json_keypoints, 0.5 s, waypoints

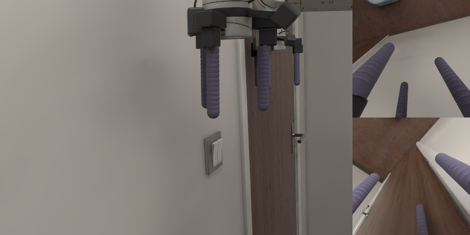R 620 -292 1328, 0 0 -100, 0 100 0, 116. L 558 252 1341, 5 0 -100, 1 100 0, 86. Camera 381 713 1403, 49 -86 -15, -87 -49 -7
{"right": {"points": [619.9, -291.9, 1448.0, 619.8, -360.1, 1328.1, 619.8, -224.1, 1328.0]}, "left": {"points": [552.8, 252.0, 1460.4, 558.8, 305.3, 1340.6, 558.1, 199.2, 1340.4]}}

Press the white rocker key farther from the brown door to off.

{"right": {"points": [619.6, -293.0, 1447.3, 619.5, -361.1, 1327.4, 619.5, -225.1, 1327.3]}, "left": {"points": [550.7, 148.3, 1407.1, 590.3, 160.1, 1294.0, 589.5, 139.7, 1293.4]}}
